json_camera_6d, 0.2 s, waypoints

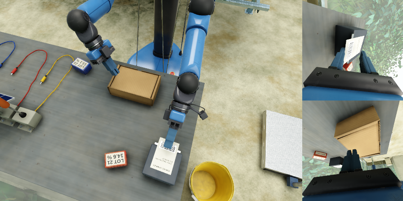R -152 -121 736, 44 69 58, 55 -71 44, 3. L 65 152 641, -28 95 14, -19 9 -98, 43. Base. Camera 1537, 0 -45 -90
{"right": {"position": [-0.152, -0.121, 0.736], "rotation": [-0.713, -0.125, 0.690, 0.548, -0.714, 0.437], "gripper": 0.003}, "left": {"position": [0.065, 0.152, 0.641], "rotation": [0.942, 0.300, -0.152, -0.185, 0.088, -0.979], "gripper": 0.043}, "base": [0.000, 0.000, 0.000]}

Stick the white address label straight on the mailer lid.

{"right": {"position": [-0.174, -0.108, 0.727], "rotation": [-0.632, -0.106, 0.768, 0.576, -0.726, 0.374], "gripper": 0.007}, "left": {"position": [0.066, 0.152, 0.641], "rotation": [0.943, 0.298, -0.146, -0.179, 0.088, -0.980], "gripper": 0.006}, "base": [0.000, 0.000, 0.000]}
